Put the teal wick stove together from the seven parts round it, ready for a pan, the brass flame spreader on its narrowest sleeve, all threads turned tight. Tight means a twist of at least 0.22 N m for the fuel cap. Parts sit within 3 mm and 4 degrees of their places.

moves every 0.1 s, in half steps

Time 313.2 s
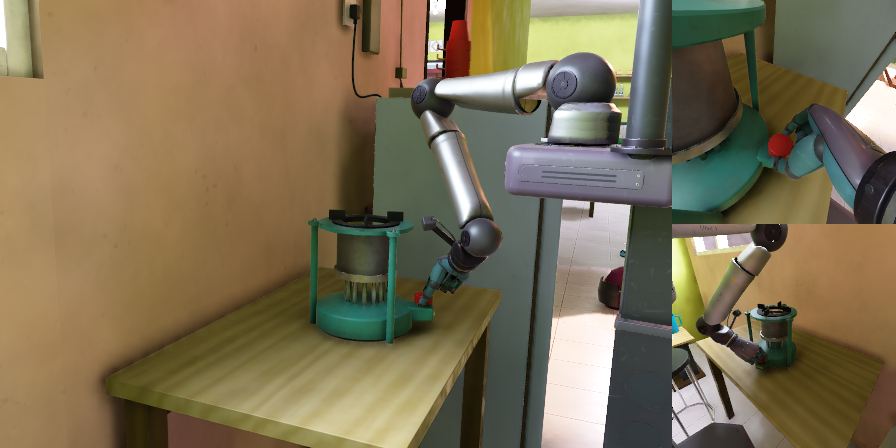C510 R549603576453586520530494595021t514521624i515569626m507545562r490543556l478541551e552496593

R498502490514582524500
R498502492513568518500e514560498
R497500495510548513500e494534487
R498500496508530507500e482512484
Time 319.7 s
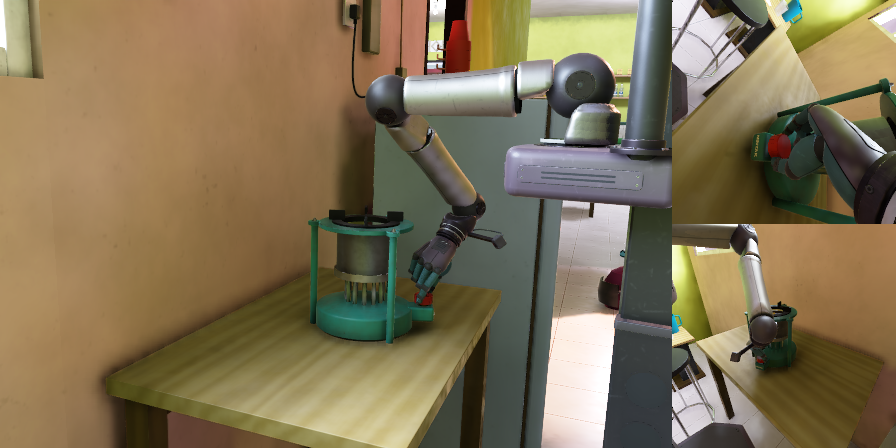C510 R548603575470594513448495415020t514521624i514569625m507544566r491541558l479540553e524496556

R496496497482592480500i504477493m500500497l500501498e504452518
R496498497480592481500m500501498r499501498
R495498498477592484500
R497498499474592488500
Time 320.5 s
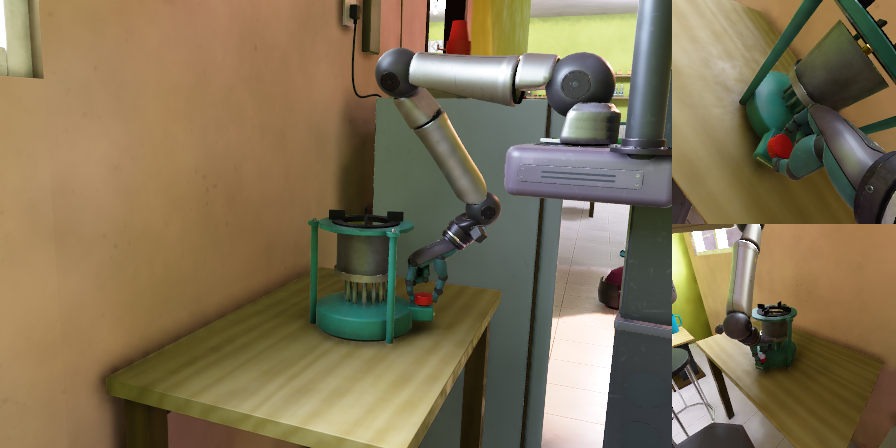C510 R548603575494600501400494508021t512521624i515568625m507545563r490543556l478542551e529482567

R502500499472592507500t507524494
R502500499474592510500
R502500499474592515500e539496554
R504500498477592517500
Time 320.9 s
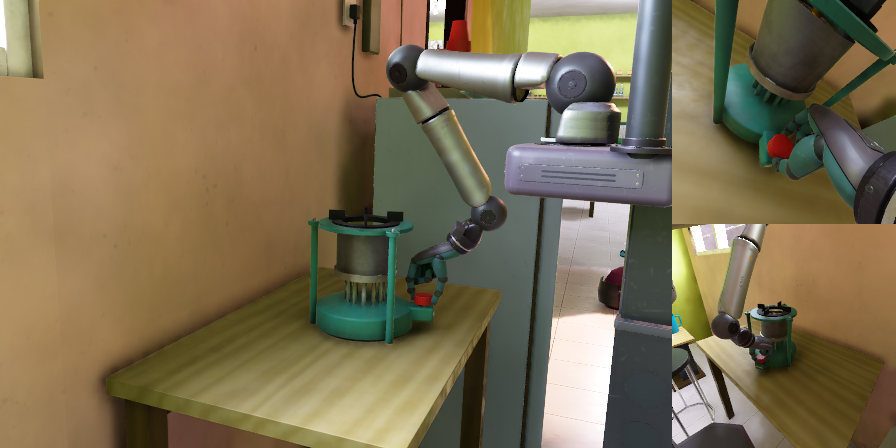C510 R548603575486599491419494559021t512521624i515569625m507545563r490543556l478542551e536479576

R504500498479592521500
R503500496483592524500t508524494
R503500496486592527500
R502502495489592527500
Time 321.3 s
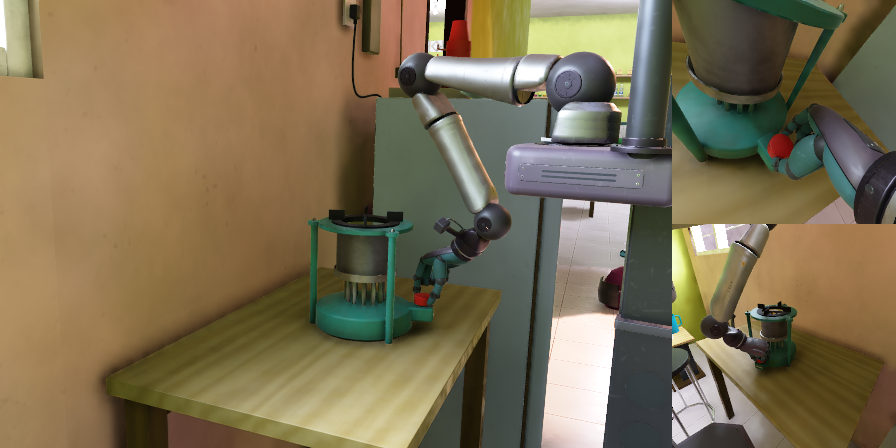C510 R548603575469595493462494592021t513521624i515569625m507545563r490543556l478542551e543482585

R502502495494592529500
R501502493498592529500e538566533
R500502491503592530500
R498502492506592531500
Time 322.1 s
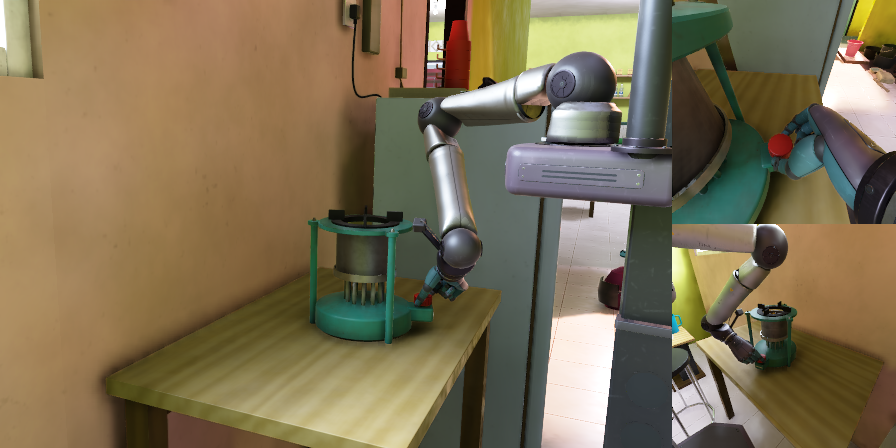C510 R548603575456580540562495578020t513522624i515569626m507545563r490543556l478542551e556505594

R495500498510540511500e495528489
R496500500508524507500e482508486
hold
hold
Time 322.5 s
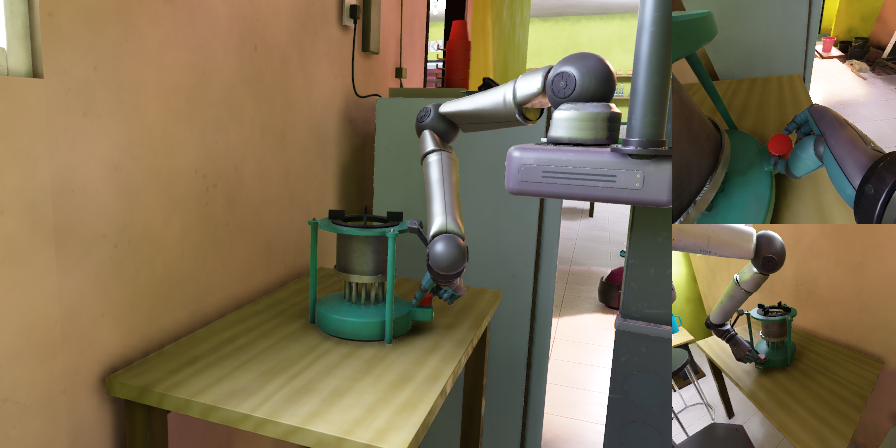C510 R548603574460577549573495568020t514522624i515569626m507545563r490543556l478542551e554508592

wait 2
Rt504513498i502487497
Rt500501500i500499500
Rt500498500i500502500
Rt500496500i500504500
Rt501491500i501509500m500499502r500499502l500499501
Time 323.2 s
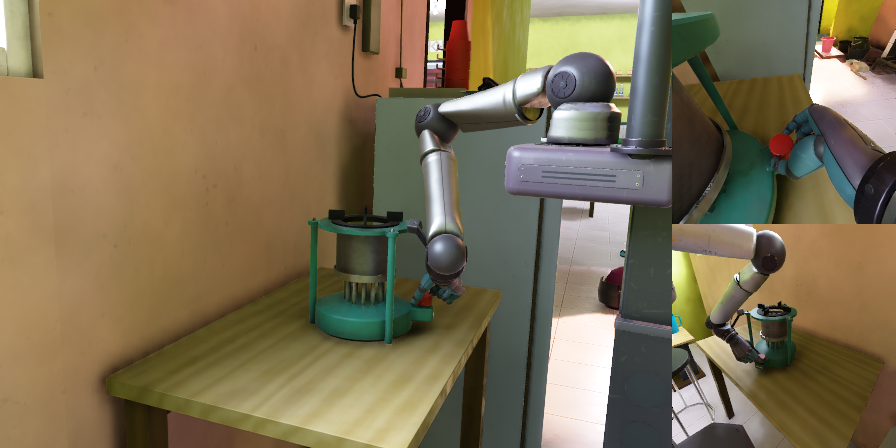C510 R548603575459577550573495568024t514520624i514573626m507545563r490543556l478542551e554508592

Ri501510499m500499506r500498504l500499503
Rt501496500i501506500m500498507r500496505l501498506
Ri500501500m499499507r500498506
R502500499499492498500m499500505r500500504l500500502
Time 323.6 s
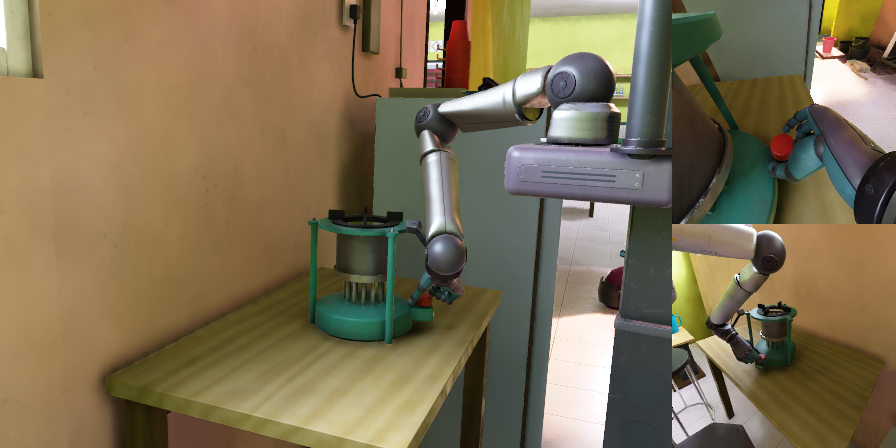C510 R548603575459577550573494568034t515513624i515581626m507543570r490540561l479539556e554508592

R503498501496478495500t500501500r500501503l500500502
R506498504490454489500m500501502r500500502l501499502
R510496506487428482500r500500502l501499503
R509496509485408474500r500500502
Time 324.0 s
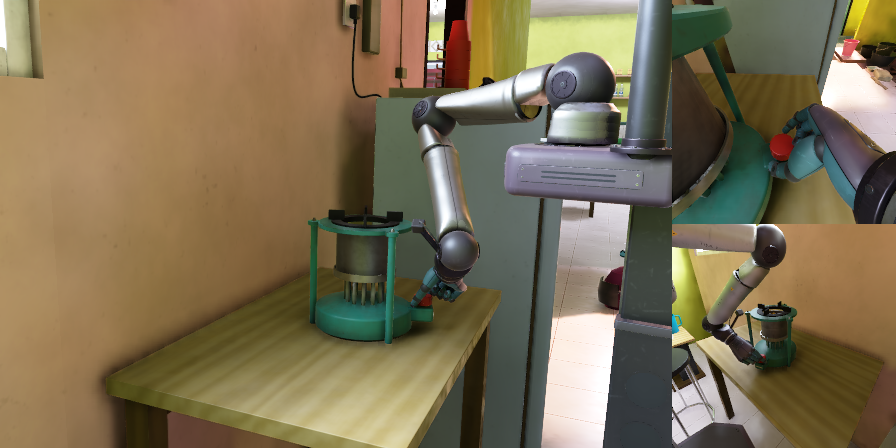C510 R548603575454581537556494583033t515514624i515580626m506544574r490540565l479539558e552503591

R506494508490398469500
R502494508494394465500
R499496507499392465500
R497496508506392466500
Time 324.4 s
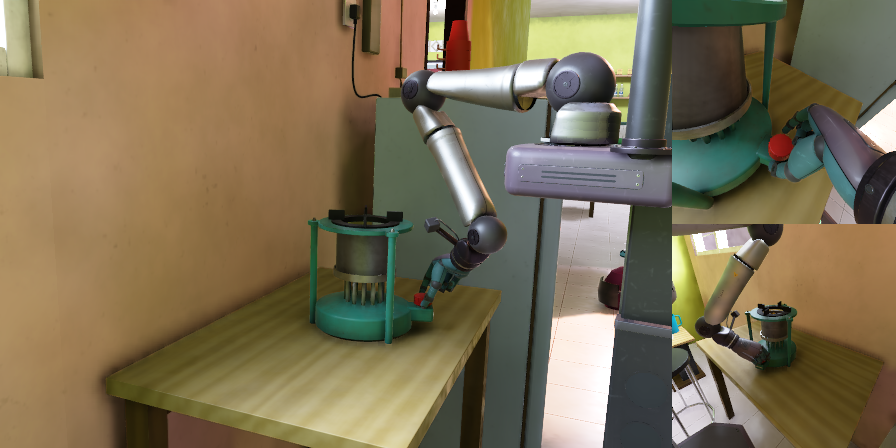C510 R548603575458590505497493600034t515514624i515580626m506544574r490541566l479539559e544489586

R496496506511392468500
R495496503518394472500
R496496500524394475500
R496498497528394480500
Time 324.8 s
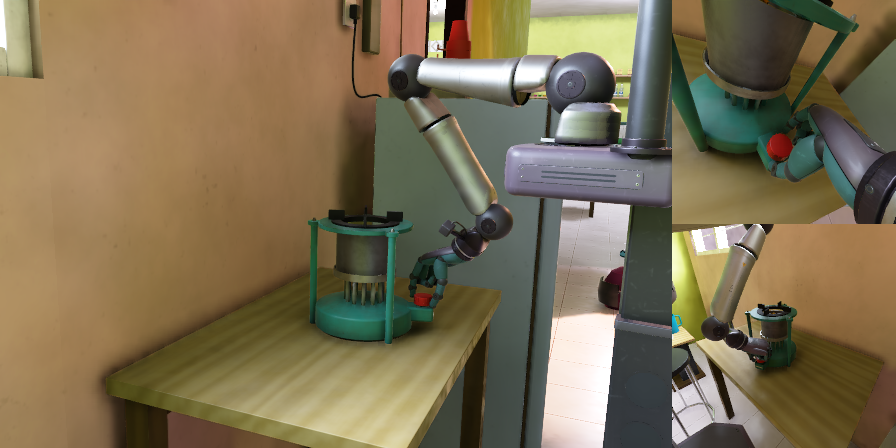C510 R548603576476597492438491578034t515514624i515580626m506544574r490541566l479539559e536483577

R496498495531394485500
R497498495531394490500
R499498494531394492500e461534432
R502500495531394494500
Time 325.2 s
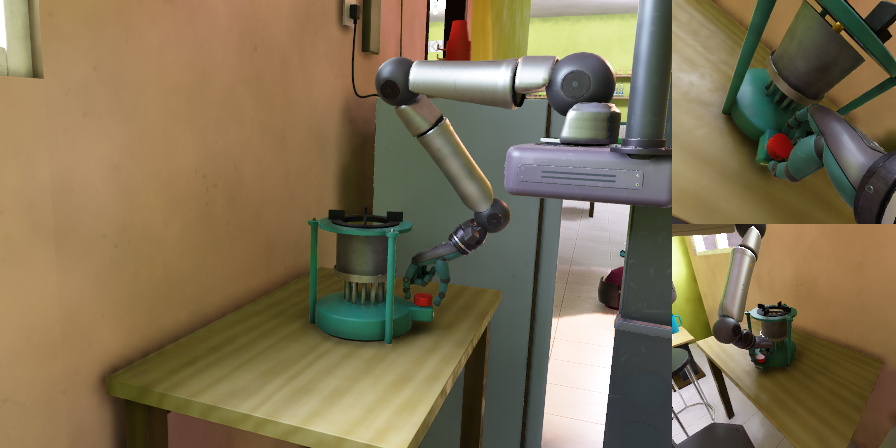C510 R548603575487599499404488524034t515514624i515580626m506544574r490541566l479539559e529487566

R502500495531394496500
R504500494533396500500e473548433
R505500496533394504500
R505500497533394509500
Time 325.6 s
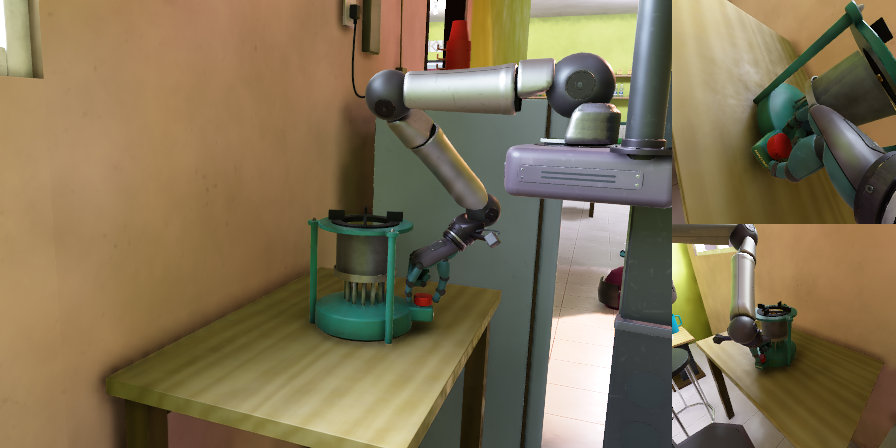C510 R548603575485598510408490462034t515514624i515580626m506544574r490541566l479539559e524494554

R508500498531394514500e491564449
R509502500526394518500e497562461
R511502499522394523500e505536497
R508502503516402525500e510510526
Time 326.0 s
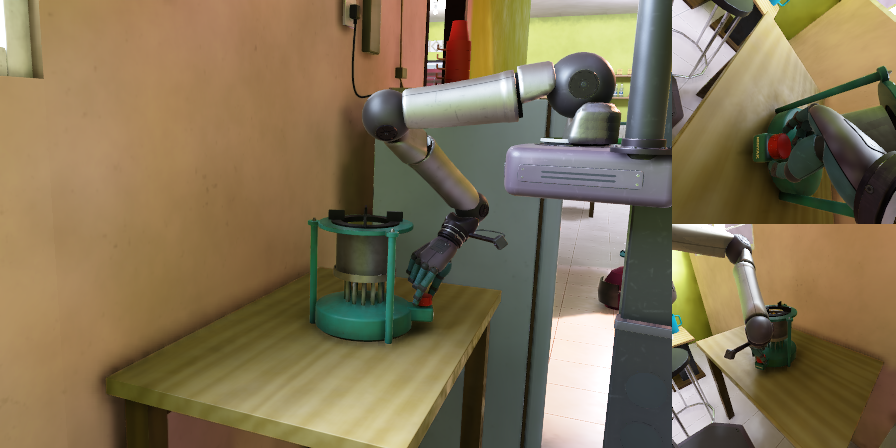C510 R548603575469594512449494414034t515514624i515580626m506544574r490541566l479539559e522504548

R509500505508420523500e512488543
R507500506506442517500e509482538
R504500505502464510500e508490525
R503500501501480506500
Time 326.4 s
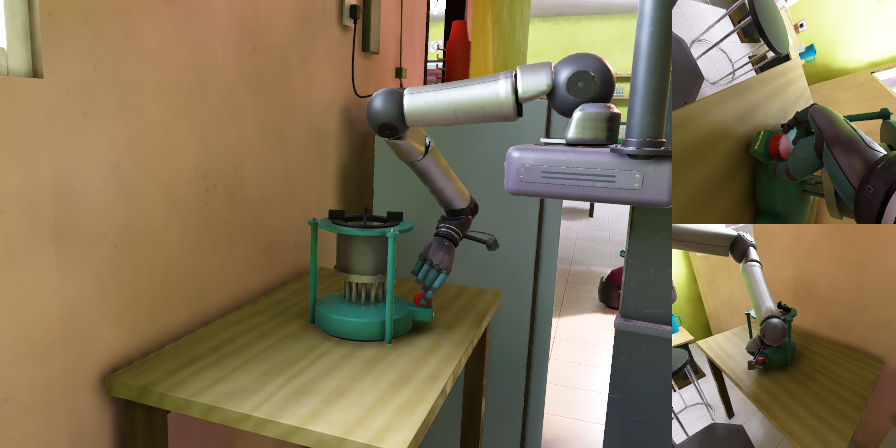C510 R548603575455589501487495401034t515514624i515580626m506544574r490541566l479539559e524502554

hold
hold
hold
Rt500505500i500495500
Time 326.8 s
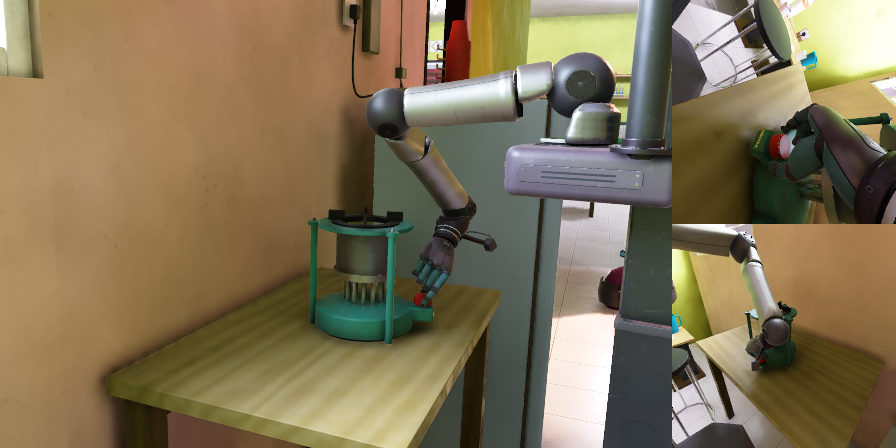C510 R548603575454589500491495401033t515514624i515580626m506544574r490541566l479539559e524502554

hold
Ri500495500
Rt500504500i500494500
Rt500504500i500494500
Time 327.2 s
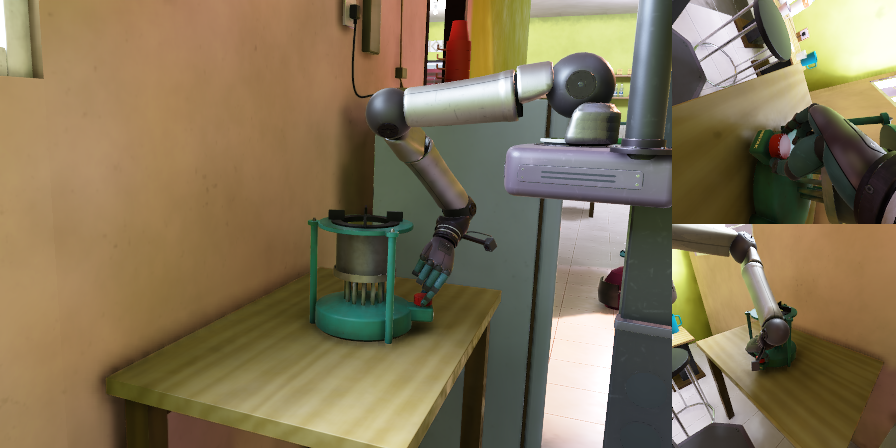C510 R548603575454589500491495401024t515519624i515573626m506544574r490541566l479539559e524502554

Rt500504500i500494500
Rt500499500i500498500
Rt500508499i501490498m500500499r500500499
Rt501517496i502482495m500500497r500500497l500500498
Rt502524494i503476492l501500497
R503498501500502500500t502522494m500500497r500500497
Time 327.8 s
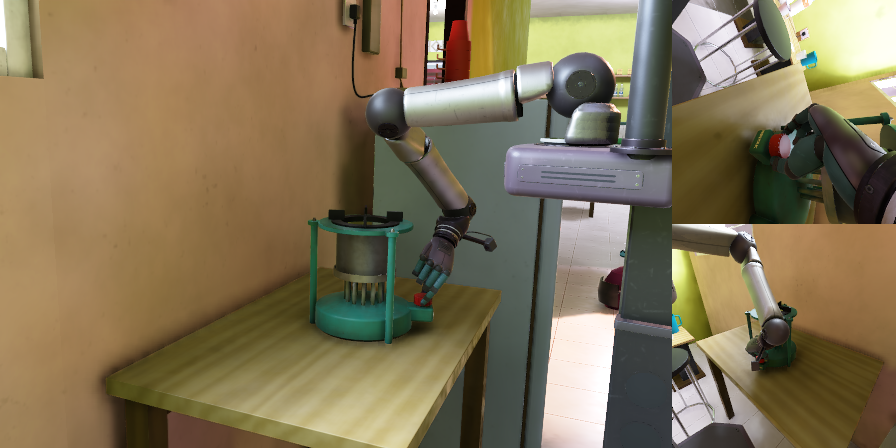C510 R548603575454589500491495401020t515522624i515570625m506544571r490540563l479539557e524502554

R502498499501512497500t501523494i503476493m500500497r500500497l501501497
R502498499499524494500m500500497r500500497
R499498498496546486500m500500497r500500497l500500498
R498496496493564481500m500500497r500500497l500500498
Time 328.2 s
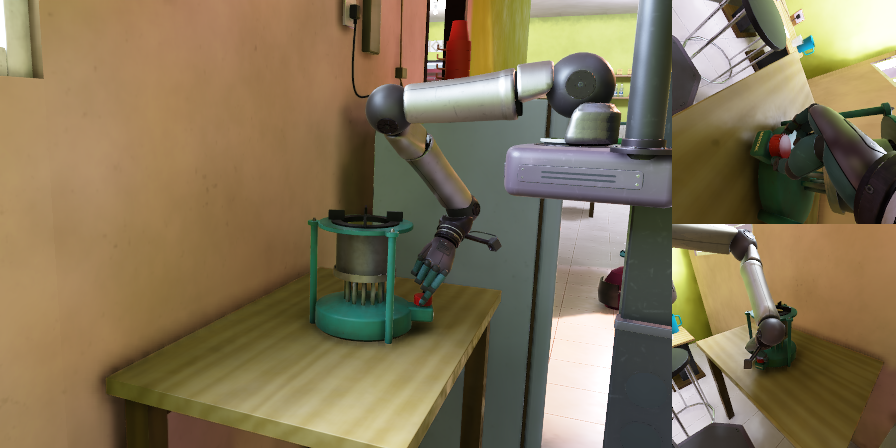C510 R548603575459591506474495404020t514522624i515570625m506544567r490540560l479539554e524500555

R496496497490578478500
R495496498488582479500t503523494m500500497r500501498l500501498
R495496498486584480500
R496498500482584482500e506460517
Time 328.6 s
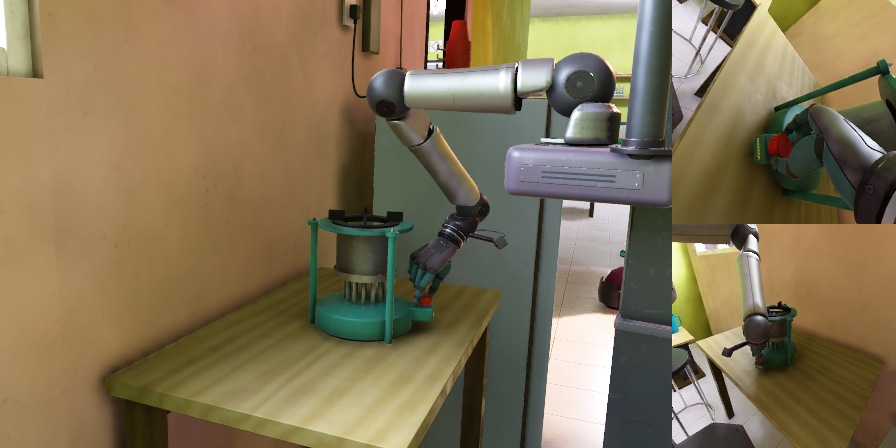C510 R548603574477596515432495427020t515522624i515570625m506544564r491541558l479540552e525493558

R496498502482584484500m500501498r499501498l500501499
R498498501478584486500
R499498503477584489500
R499498503476584491500
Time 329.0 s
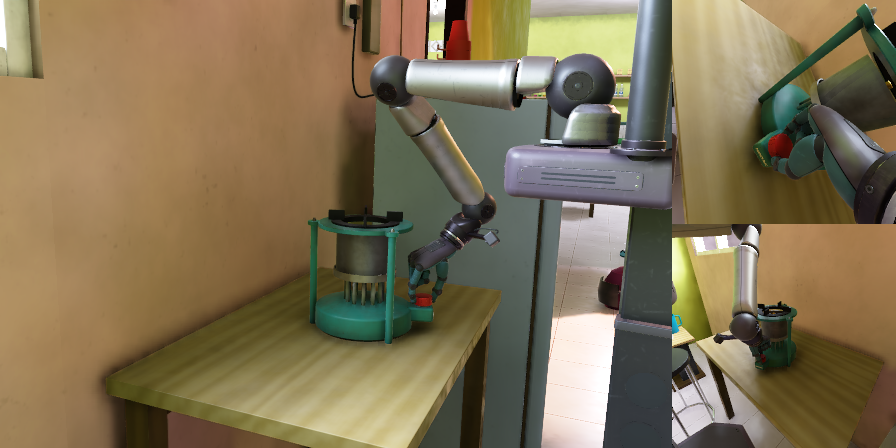C510 R548603575491599510405495469021t514522624i514570625m506545563r490542556l478541551e527486562

R500498504476584496500
R502498504475584499500e522474538
R502498504475584503500
R504498503476582505500
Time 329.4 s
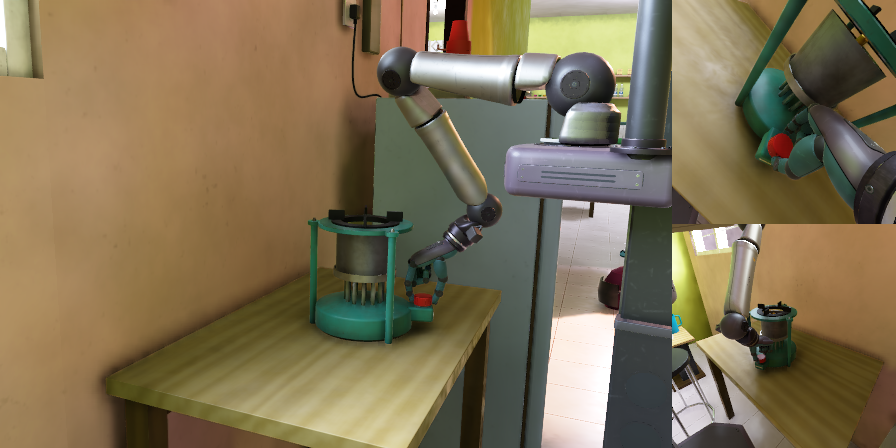C510 R547603575494600499402494518021t514522624i514570625m506545563r490542556l478541551e530481568

R504500503478570506500
R504500503483554506500
R504498500489534505500
R504498500495520503500
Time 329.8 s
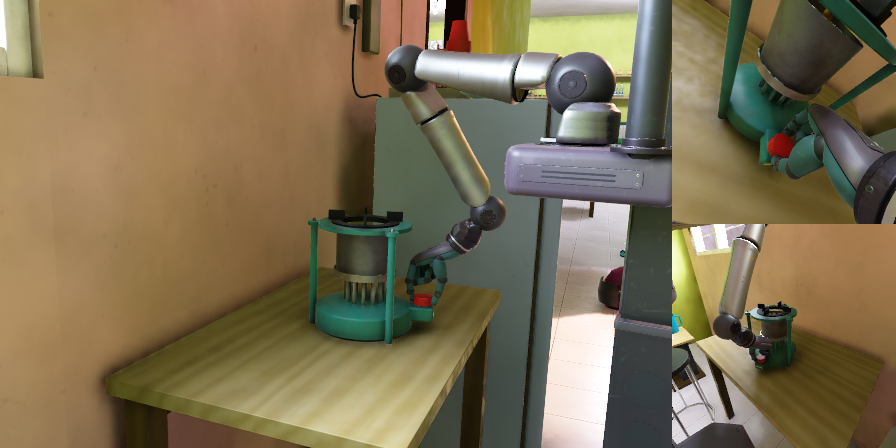C510 R548603575490599492412495547021t514522624i514570625m506545563r490542556l478541551e535479575

hold
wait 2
Rt503518496i503480495r500501500l500501500
Rt501507499i501492499l500501500
Rt500499500i500501500r500499500l500499500
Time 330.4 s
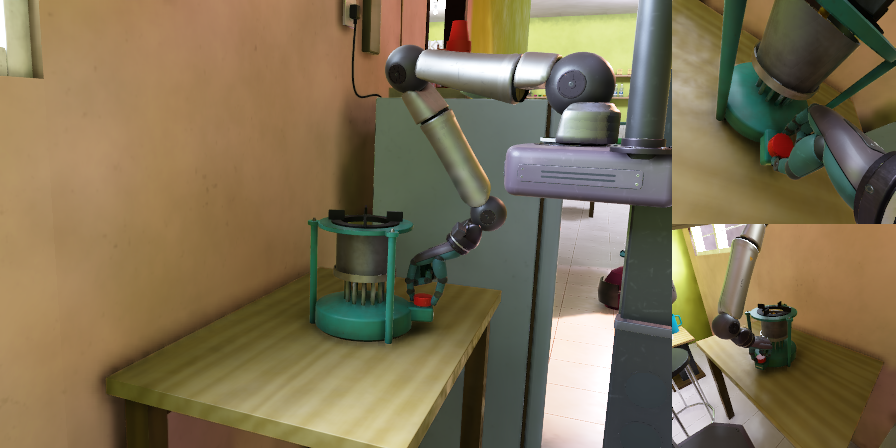C510 R548603575489599492413495550022t514522624i514571626m506545563r490542556l478542551e535479575

Rt500497500i500503500r500499500l500499500
Rt500495500i500504500
Rt501491500i501509499m500499505r500499502l501499502
R500500500t501494500i501507499m500498507r500499506l501499505
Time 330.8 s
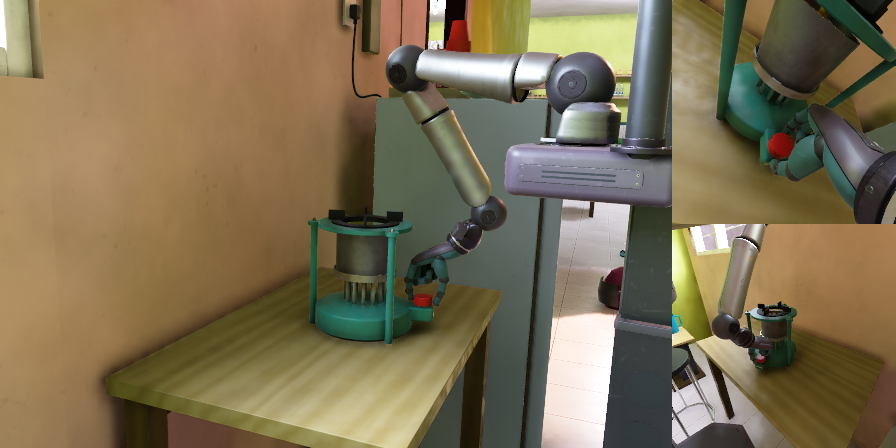C510 R548603575490599492413495550031t514515624i515578625m506544565r490541557l478540552e535479575

Rt501497500i501504500m500499509r500500505
Rm500500506r500500503
R502498499505486502500i500499500m500501504r500500502l500500502
R501498497512470501500m500500502r500500502
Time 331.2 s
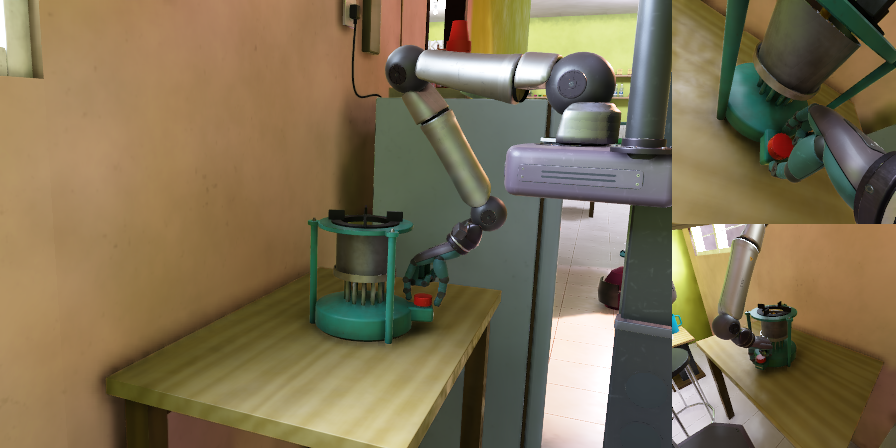C510 R548603575489599493412494546033t515514624i515580625m506544573r490540562l478540557e535479575

R501500497520442504500r500500502l500500502
R500500496527420505500m500500501r500500502e470538461
R503500496530406503500r500500502l500500502
R502500495533400500500r500500502
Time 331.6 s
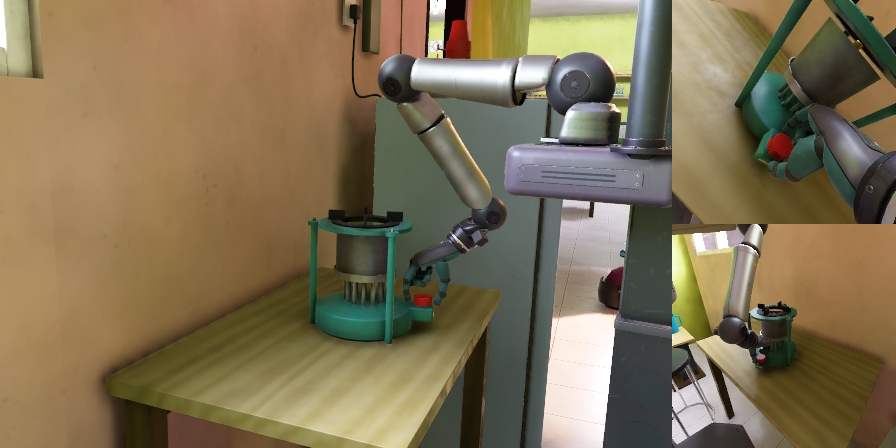C510 R547603575489599503401488501033t515514624i515580625m506544574r490540565l478540559e531484570

R502498495533398500500
R505500496532396502500l501499501
R507500497530396508500e473544444
R510502498528396513500e479550450
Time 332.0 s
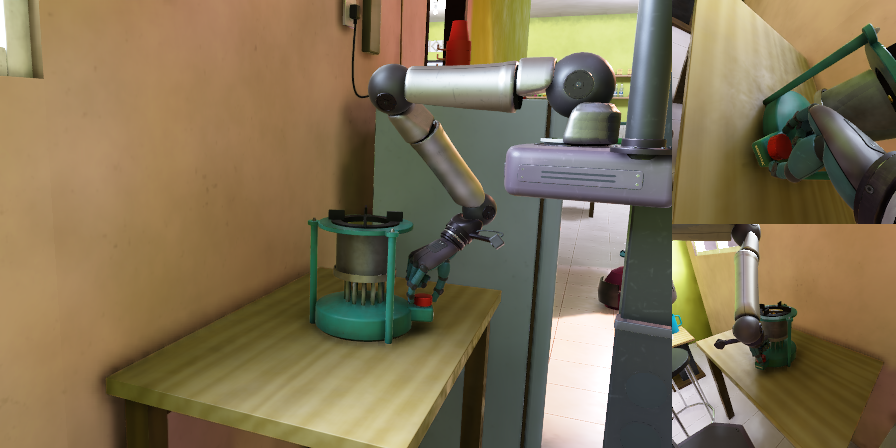C510 R548603574481597514418492443033t515514624i515580625m506544574r490540566l479539560e526490560

R509500500526396518500e486558456
R509500500522396523500
R510502502517396527500
R510502506512398530500e506536504
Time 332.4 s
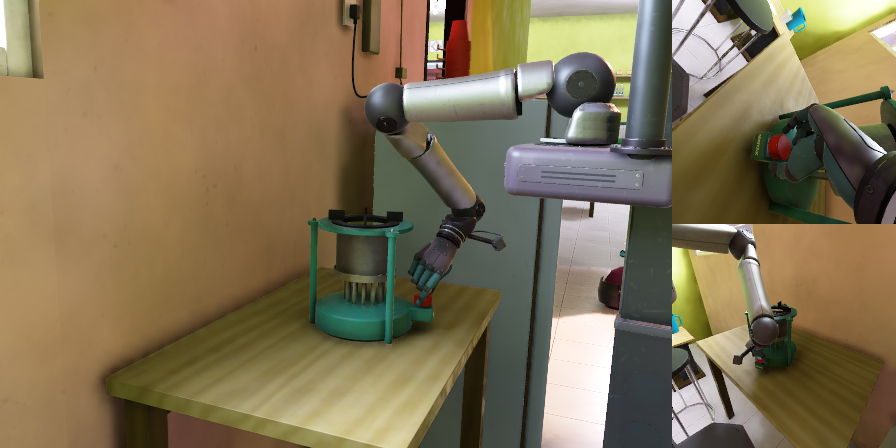C510 R548603574461592508468495406033t515514624i515580625m506544574r490540566l479539560e524500553

R509502509506396531500e512524521
R508502512501398530500e514506533
R507502510499412527500e511510523
R504500509497432521500e510504522
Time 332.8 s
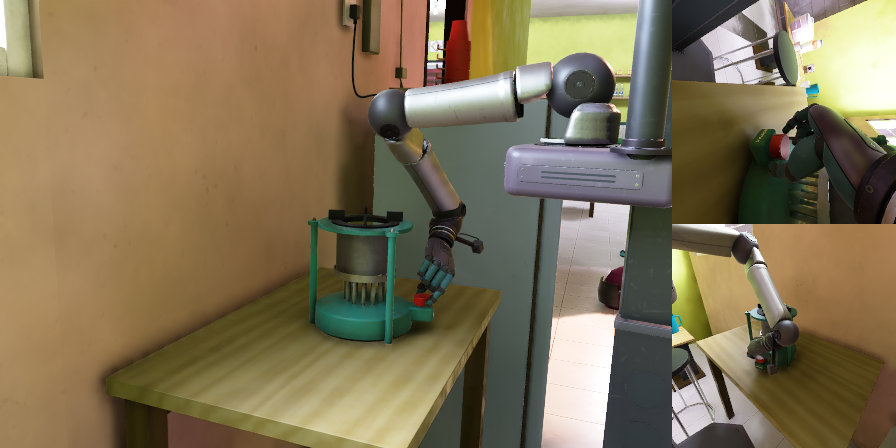C510 R549604575448584483524495403033t515514624i515580625m506544574r490540566l479539560e526503557

R503500505497456512500e507492519
R501500502497474508500
hold
hold
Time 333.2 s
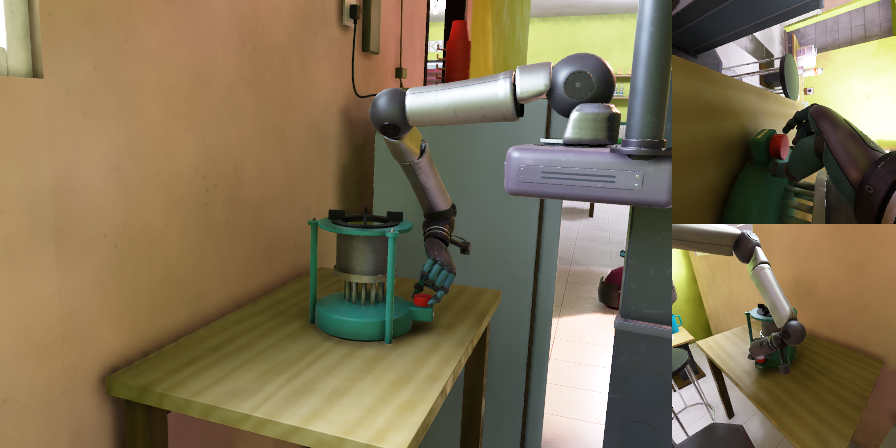C510 R549603575448581473539495408033t515514624i515580625m506544574r490540566l479539560e527502560

hold
Rt501505500i500496500
R503500501i500495500
Rt500505500i500495500
Rt500504500i500495500
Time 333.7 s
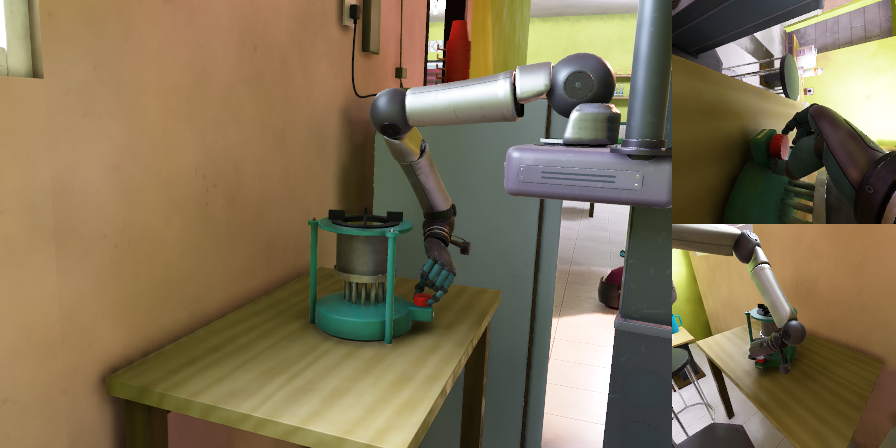C510 R549604575448581473539495408026t515518624i515575625m506544574r490540566l479539560e527502560

Rt500504500i500496500
Rt500504500i500496500
Rt500504500i500496500
Rt501509498i501491498m500500499r500500499l500500499
Rt502520495i503480495m500500497r500500497l500500497
Rt503531490i504470490l501500497
Ri504471490m500500497r500500497
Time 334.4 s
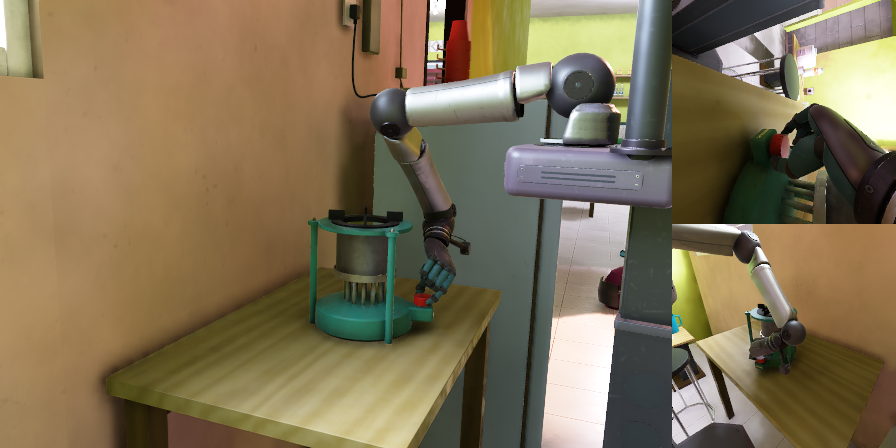C510 R549604575448581474539495408020t515523624i516570625m506544572r490540564l479539558e527502560

R502498499501510497500t503531490i504470489m500500497r500500497l501501497
R503498496503524492500m500500497
R501498493505544487500m500500497r500500497l500500498
R500498491505560482500m500500497r500500497l500500498
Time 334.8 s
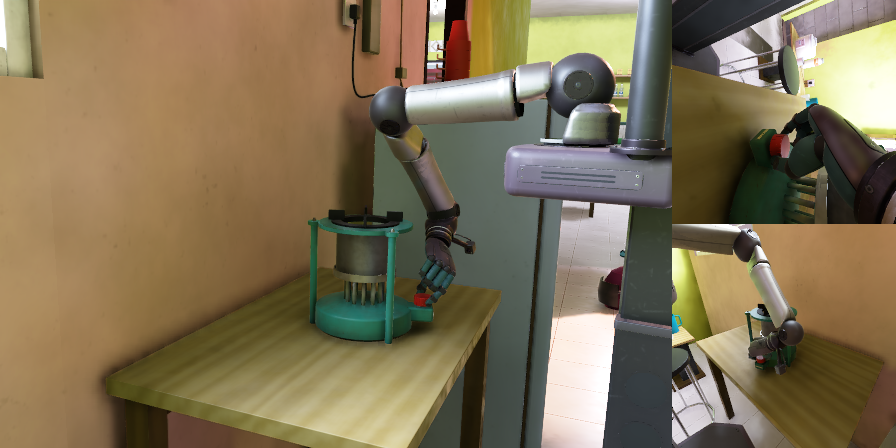C510 R549604575448583481528495404019t515523624i516570625m506544568r490540561l479540555e526500560

R500496491503560483500
R501498493499552485500m500500497r500501497l500501498
R500498496499534489500
R501498497499520494500
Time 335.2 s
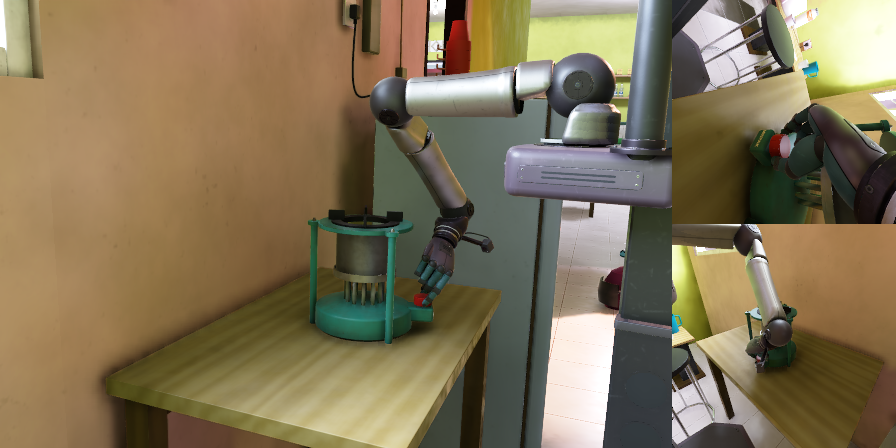C510 R549604575453588497497495400019t514522624i516569625m506544565r490541557l479540552e527496561

Rt505532489m500501498r499501499l500501499
R502498499500504500500
hold
Rt506532489r500502499l500501499
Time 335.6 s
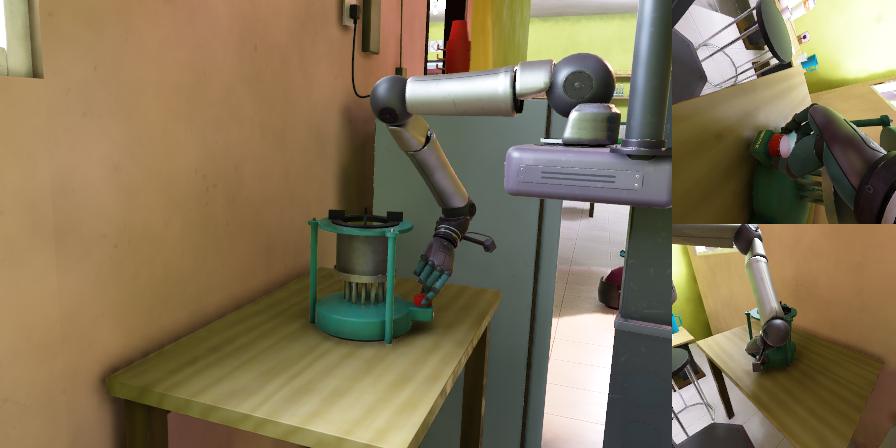C510 R548604575453589499493495400020t514522624i516569625m506545563r490542556l478541551e527496562

hold
hold
R501498497500516496500t507534487i504469488
R500498496500530491500t507536486i504467487
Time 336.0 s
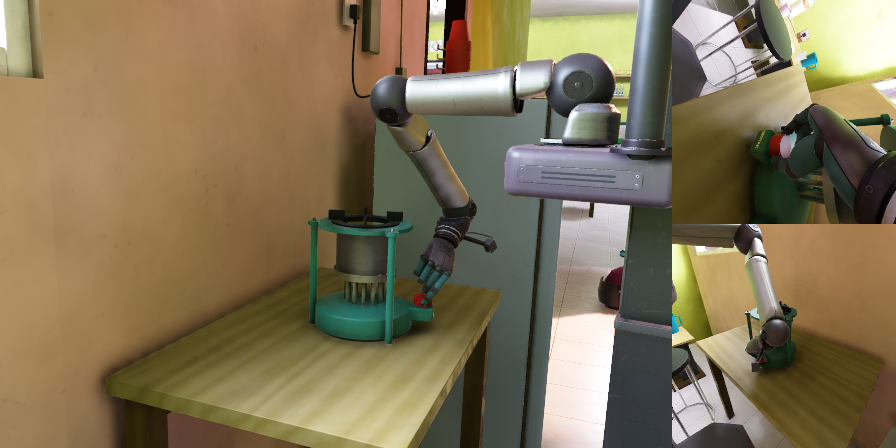C510 R549604575455589500489495401020t514522624i514569625m506545563r490543556l478542551e527495562

R498498496500532491500t507537486i506467487
R498498496499524494500
hold
hold
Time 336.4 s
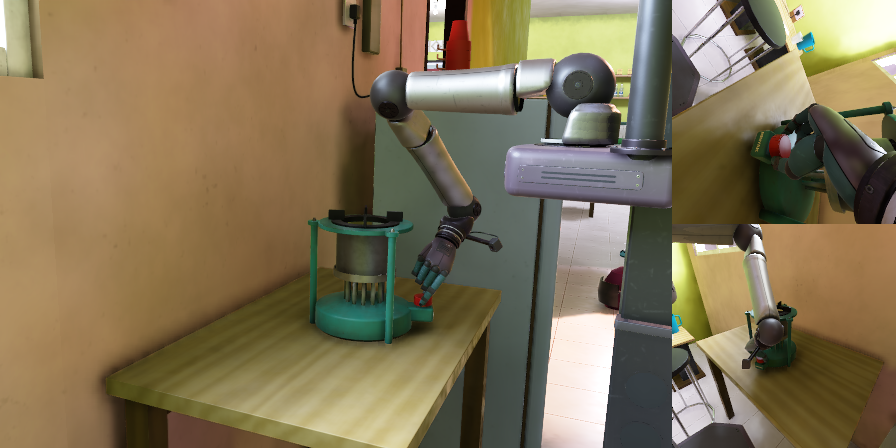C510 R548604574458591506477495403020t514522624i515569625m506545563r490543556l478542551e527493562

R502498499
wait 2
R499498498498514496500
R498498496497526493500
R498498496497528493500
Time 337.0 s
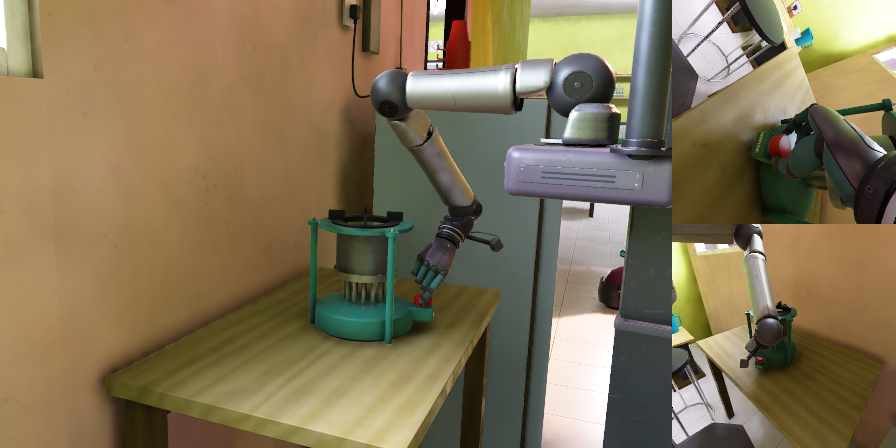C510 R548604574460591507471495404020t513522624i515569625m506545563r490543556l478542551e527492562

R499498498497520495500
hold
hold
hold
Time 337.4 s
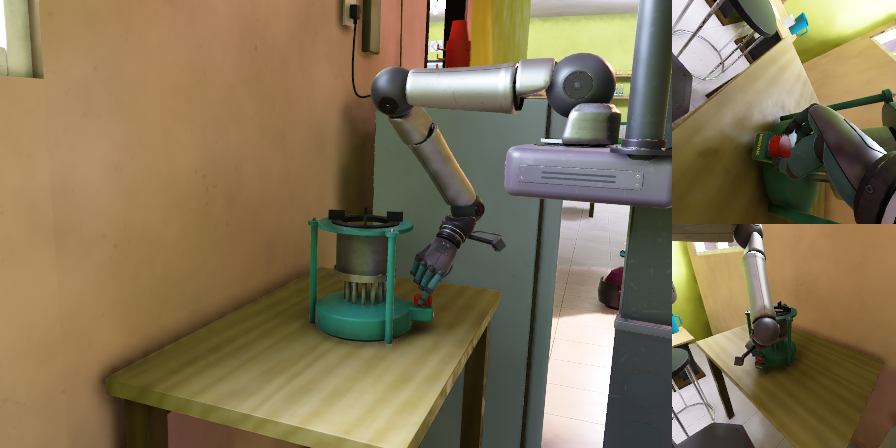C510 R548604574463593509463495407020t513522624i515569625m506545563r490543556l478542551e527491563

R499498498499510498500t510537486
R497498499498516496500
R497498499498518496500
R499498498498514496500
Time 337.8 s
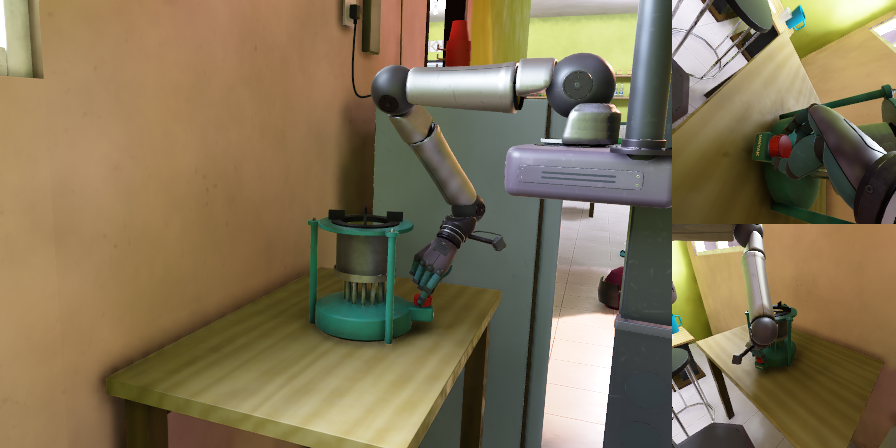C510 R548604574465593511458495409020t513522624i515569625m506545563r490543556l478542551e527490563

hold
hold
hold
R499498498499510498500
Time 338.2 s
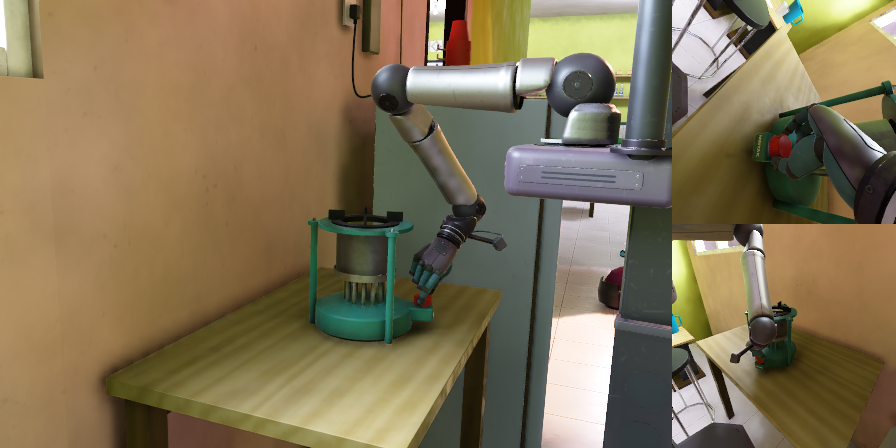C510 R548604574467594511455495411020t513522624i515569625m506545563r490543556l478542551e527490563

R497498499498516496500
R497498499498518496500
R497498499499514498500t511538485i505469487
hold
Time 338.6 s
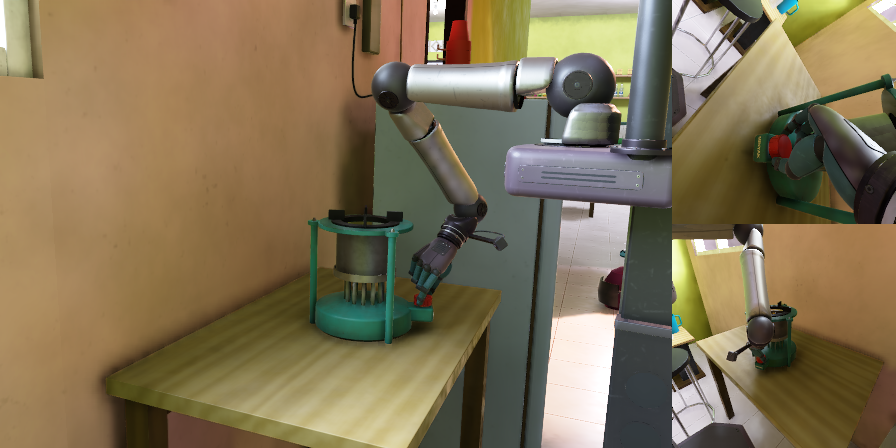C510 R548604574469594513449495414020t512521624i516568625m506545563r490543556l478542551e527489563

hold
R500498500500504500500
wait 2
R498498501499512498500
R498498501498518496500
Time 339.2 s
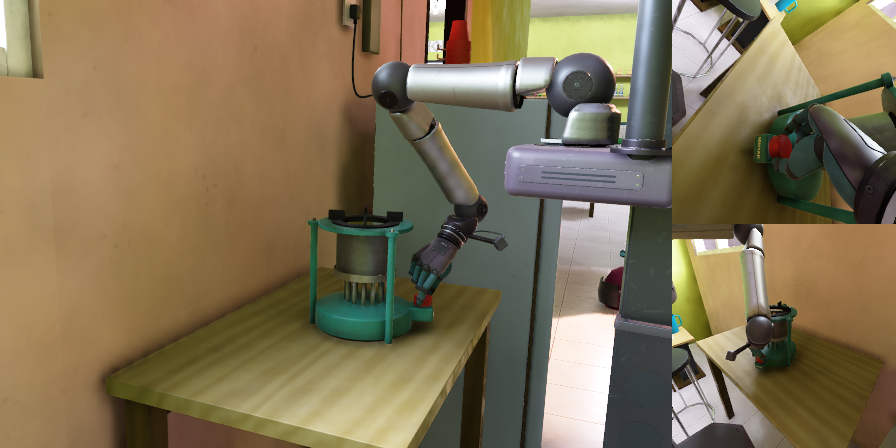C510 R548604574470595514446495416020t512521624i516568624m506545563r490543556l478542551e527489563

R498498501498518496500t514539485i505470489
R498498501498514496500
hold
hold
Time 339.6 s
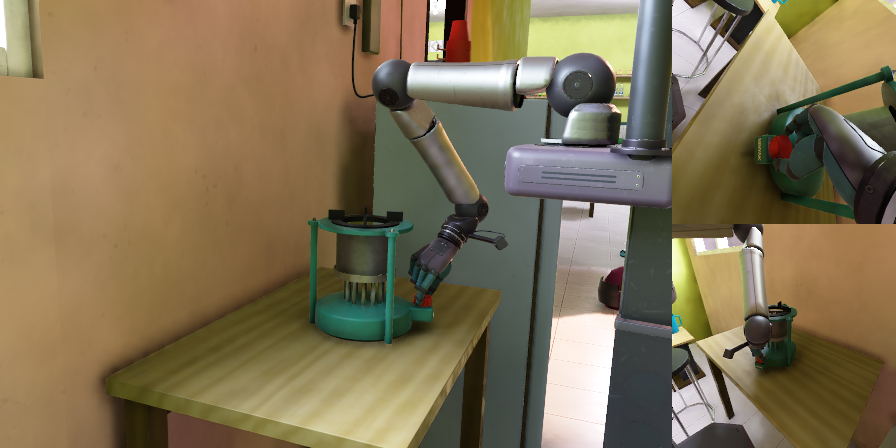C510 R548604574473595514442495419021t510521624i515568624m506545563r490543556l478542551e527488564

hold
Rt513531491i503478493
Rt505511498i501492498
Rt500499500i499501500
Rt500497500i499503500
R499498503501504502500t501496499i499505500
Rt503490499i500512500m500499505r500498504l501498503
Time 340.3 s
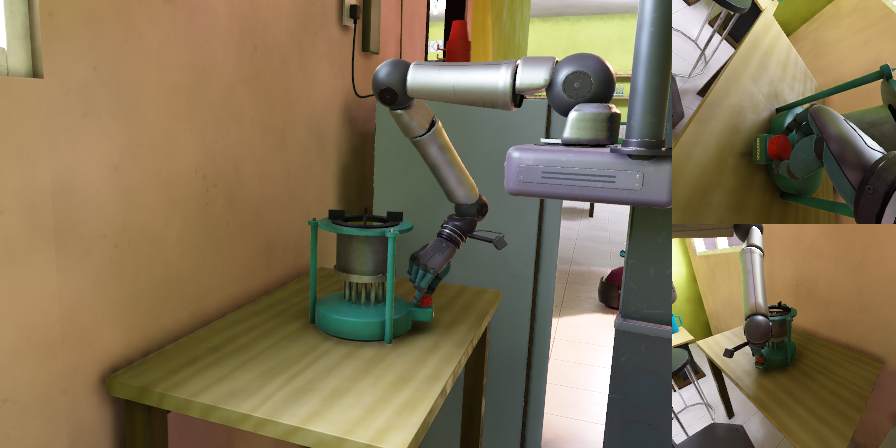C510 R548604574473595515440495420026t510517624i515571625m506545563r490543556l478542551e528487564

Rt504493500i500512501m500498507r500499503l500499503
Rt503498501i500505501m500499509r500498507l501498506
R505498497t502502500r500499504l500499504
R515494490t501503500m500501504
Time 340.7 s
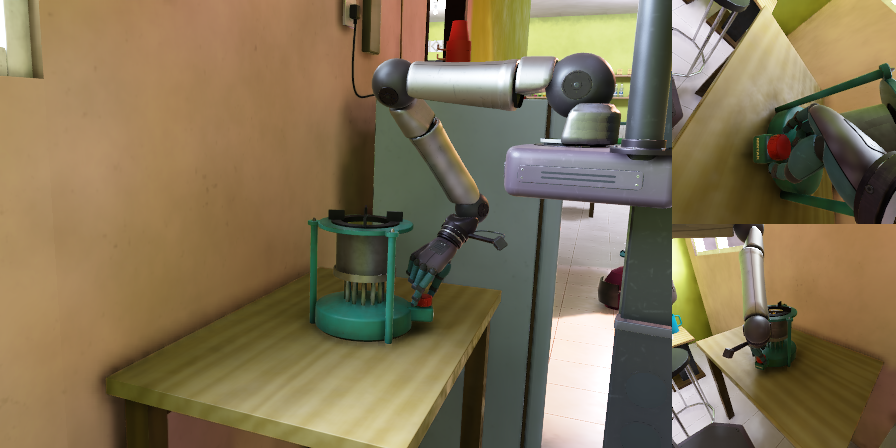C510 R548603574473595515440495420035t514512624i515580626m506543572r490541562l478540556e528487564

R528486484r500500502l500500502
R541480478r500500502e502500504
R551474478t501500500m500500501r500500502l501500502
R567468482r500500502
